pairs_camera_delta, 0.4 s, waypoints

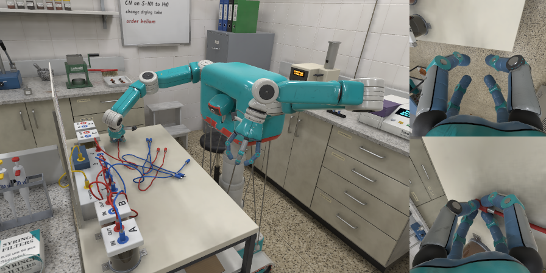R -452 7 1381, -17 41 90, -60 68 -42, 8, tips 0 -5 122, 15 0 121, 0 16 121, -8 0 123. L 103 67 793, -30 91 27, 24 -21 95, 34, tips 0 24 123, 23 0 123, 0 -24 123, -23 0 123. Base. Camera 649, 4 -90 -44

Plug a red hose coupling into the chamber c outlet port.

R: position x=+1 y=-6 z=-3 rotation rx=-0.2 ry=+0.1 rz=-0.4 grip=-8 thumb thumb_x=+0 thumb_y=+6 thumb_z=-4 index index_x=-8 index_y=+1 index_z=-4 middle middle_x=+0 middle_y=-8 middle_z=-4 ring ring_x=+12 ring_y=+1 ring_z=-7 | L: position x=-1 y=+0 z=+0 grip=+1 thumb thumb_x=+0 thumb_y=+0 thumb_z=+0 index index_x=+0 index_y=+0 index_z=+0 middle middle_x=+0 middle_y=+0 middle_z=+0 ring ring_x=+0 ring_y=+0 ring_z=+0 | base forward=+0 left=+0 turn_left=+0.0
